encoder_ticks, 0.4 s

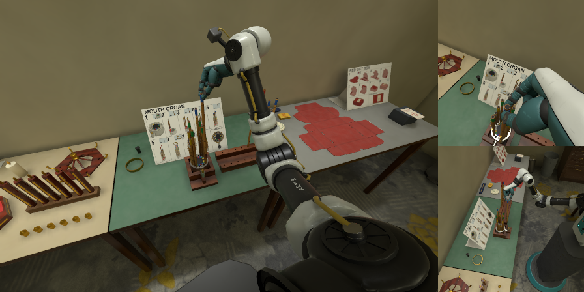R joints 50 30 103 50 -105 37, 560 -292 469, 6 49 -87, 99 -12 0, 1, tips 15 35 124, 17 56 126, 7 45 63, -10 43 56, -22 41 51. Torso joints 456. Base. Head -32 44. Camera 62 -48 762, 61 -38 -70, -53 -85 0
2615,2388,3218,2622,855,2466,1,15,35,124,17,56,126,7,45,63,-10,43,56,-22,41,51,456,0,0,2048,1684,2550

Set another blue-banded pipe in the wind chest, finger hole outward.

2534,2338,3210,2554,931,2425,0,16,43,122,18,46,122,7,45,62,-10,44,55,-21,40,52,456,0,0,2048,1684,2549
